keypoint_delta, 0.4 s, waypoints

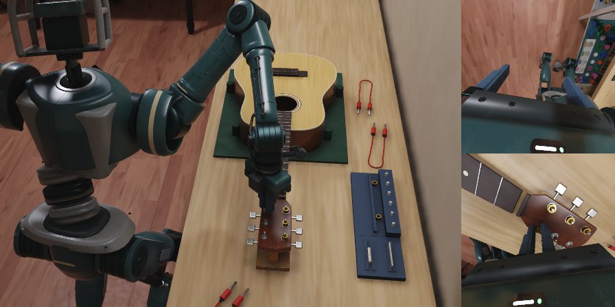R 63 1007 995, 0 100 0, 63 0 -78, 13. L -590 775 1560, 0 100 0, 96 0 -28, 110. Base. Camera 1119, -2 65 76, 100 2 0

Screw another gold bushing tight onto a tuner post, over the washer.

R500500500526500494476500506 L500500500 B500500500
